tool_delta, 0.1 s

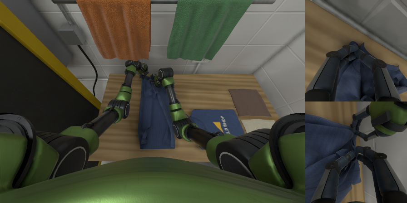R 1 666 570, -36 58 73, 2 -78 63, 0, tips 0 -8 147, 12 7 147, -12 7 147. L -80 724 655, 0 97 24, 91 -10 40, 0, tips 0 5 145, 12 -4 146, -12 -6 145. Base. Head 0 62. Camera 1550, 0 88 47, 100 0 0

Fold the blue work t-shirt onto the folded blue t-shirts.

R510488517499503504501t500521489i500485493m500483492 L500500500t500468478i500526485m500522487 B500500500
